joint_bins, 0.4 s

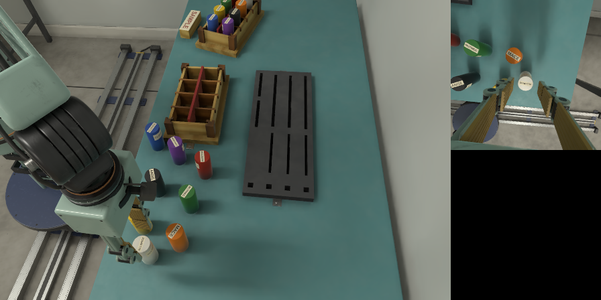R joints 34 45 96 0 40 147, 713 -461 103, 0 0 -100, -1 -100 0, 59. Torso joints 156. Camera 968 -684 775, -13 56 -82, 99 14 -5

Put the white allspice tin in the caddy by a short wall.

128 134 130 128 120 129 86 128
